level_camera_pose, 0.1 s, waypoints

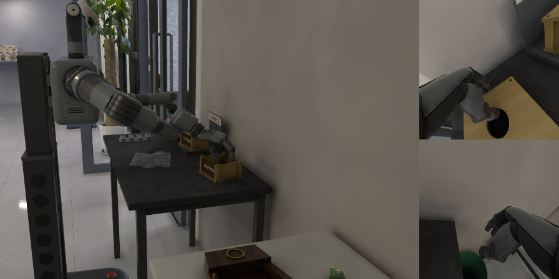R 69 483 1512, 35 94 6, 89 -31 -35, 36, tips 17 20 123, 26 73 125, 6 73 124, -15 73 121. L -137 601 2378, 7 100 -6, -95 4 -32, 40, tips 17 -17 124, 26 -74 125, 6 -74 124, -15 -73 121. Base. Camera 1460, 1 26 96, 100 -2 0
R517621628535594506589469465036t500500500i500500500m500500500r500500500 L466650845507600494405504468040t500500500i500500500m500500500r500500500 B500500500

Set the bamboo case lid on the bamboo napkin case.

R517621628535593506589469465036 L466646845507600495405505468025t501485498i499508499m500504499r500502500
